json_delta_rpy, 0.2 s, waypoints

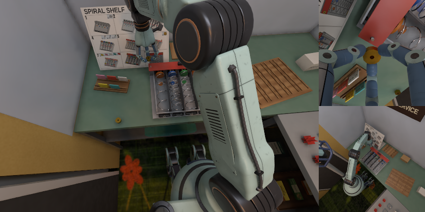R 534 216 131, -7 -8 -99, -99 -7 8, 22, tips 0 -19 146, 16 9 145, -17 10 146. Base. Camera 39 204 602, 42 -4 -90, -9 -100 0

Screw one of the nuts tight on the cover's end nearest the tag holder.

{"arm": {"position": {"x": -1.7, "y": -7.3, "z": -20.4}, "rotation": {"roll": -0.5, "pitch": 0.2, "yaw": 4.5}, "grip": 0.05, "thumb": {"thumb_x": 0.0, "thumb_y": 11.3, "thumb_z": -5.0}, "index": {"index_x": -13.3, "index_y": -7.5, "index_z": -6.9}, "middle": {"middle_x": 14.4, "middle_y": -8.3, "middle_z": -7.8}}, "base": {"forward": 0.1, "left": -0.2, "turn_left": 0.0}}
